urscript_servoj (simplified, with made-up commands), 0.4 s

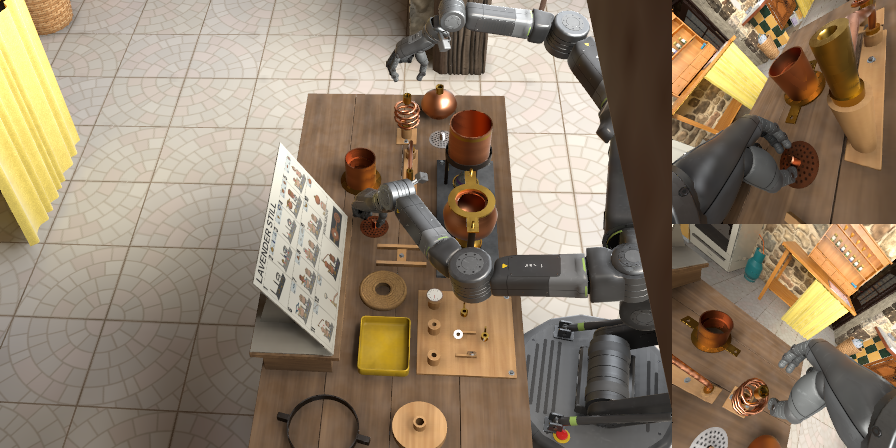R joints 120 54 -101 66 98 -61 2, 657 -402 232, 4 1 -100, 98 18 4, 48, tips 15 15 124, 23 78 125, 6 78 125, -10 40 66, -21 39 59. L joints 89 10 -85 59 68 -50 19, 673 -35 35, 3 -2 -100, -82 57 -3, 28, tips 15 -26 124, 24 -69 125, 6 -69 125, -10 -40 66, -21 -39 60. Torso joints 187. Base. Camera 315 1339 1636, 21 -63 -75, -96 -26 -5
right: servoj([2.0889, 0.9413, -1.7664, 1.1555, 1.7047, -1.0585, 0.0273])
right: rq_move(127)
right: set_thumb([0.015, 0.015, 0.124])
right: set_index([0.023, 0.078, 0.125])
right: set_middle([0.006, 0.078, 0.125])
right: set_ring([-0.010, 0.040, 0.066])
right: set_little([-0.021, 0.039, 0.059])
left: servoj([1.5526, 0.1701, -1.4847, 1.0376, 1.1834, -0.8762, 0.3343])
left: rq_move(181)
left: set_thumb([0.015, -0.026, 0.124])
left: set_index([0.024, -0.069, 0.125])
left: set_middle([0.006, -0.069, 0.125])
left: set_ring([-0.010, -0.040, 0.066])
left: set_little([-0.021, -0.039, 0.060])
set_torso([0.187])
set_base([0.000, 0.000, 0.0000])

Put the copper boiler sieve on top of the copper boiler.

right: set_thumb([0.015, 0.016, 0.124])
right: set_little([-0.020, 0.039, 0.059])
left: servoj([1.5382, 0.1705, -1.4881, 1.0382, 1.1698, -0.8629, 0.3392])
left: rq_move(213)
left: set_thumb([0.015, -0.033, 0.125])
left: set_index([0.024, -0.063, 0.125])
left: set_middle([0.006, -0.062, 0.125])
left: set_ring([-0.011, -0.040, 0.066])
left: set_little([-0.022, -0.039, 0.060])
set_base([0.000, 0.000, 0.0004])
